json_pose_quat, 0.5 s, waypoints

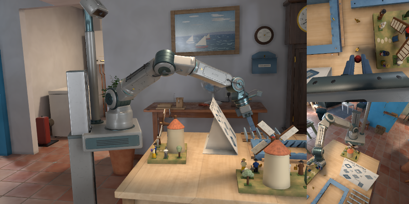R 689 -274 998, 35 -12 -93, -34 -94 -1, 17. Base. Camera 55 -1568 1347, 12 98 -15, 99 -13 -4
{"arm": {"position": [0.689, -0.274, 0.998], "rotation": [0.027, 0.967, -0.170, 0.188], "gripper": 0.017}, "base": [0.000, 0.000, 0.000]}

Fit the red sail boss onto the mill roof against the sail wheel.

{"arm": {"position": [0.617, -0.244, 1.137], "rotation": [0.025, 0.967, -0.170, 0.186], "gripper": 0.000}}
